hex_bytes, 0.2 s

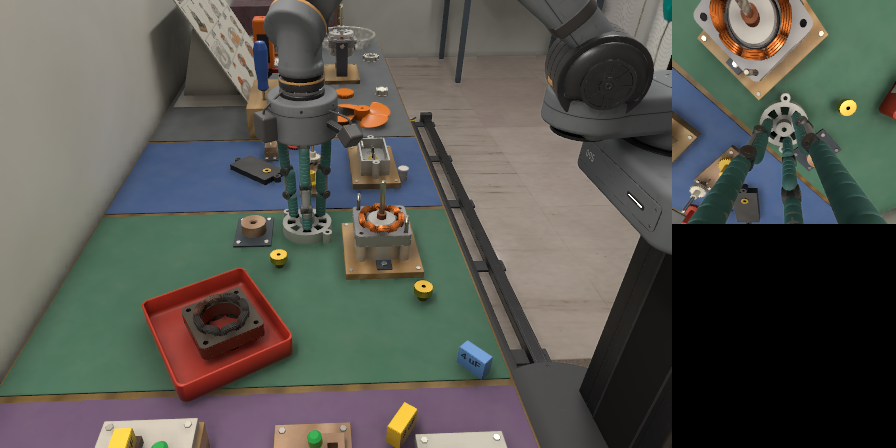R -49 453 705, 0 100 0, 5 0 -100, 36. Base. Camera 489, 0 56 83, 100 1 0

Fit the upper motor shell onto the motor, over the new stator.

7FC800814800800800B89800800800
